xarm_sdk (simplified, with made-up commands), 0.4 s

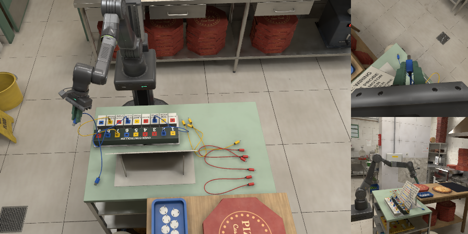R 666 -199 396, 39 -30 -87, -61 -79 -1, 14. Base. Camera 1491 225 1536, -58 1 -81, 3 100 -1
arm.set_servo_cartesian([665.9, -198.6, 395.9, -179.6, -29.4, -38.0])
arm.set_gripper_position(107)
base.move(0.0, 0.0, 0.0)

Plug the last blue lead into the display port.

arm.set_servo_cartesian([565.5, -193.7, 338.9, -172.4, -6.1, -55.4])
arm.set_gripper_position(0)
base.move(0.1, -0.1, 0.0)
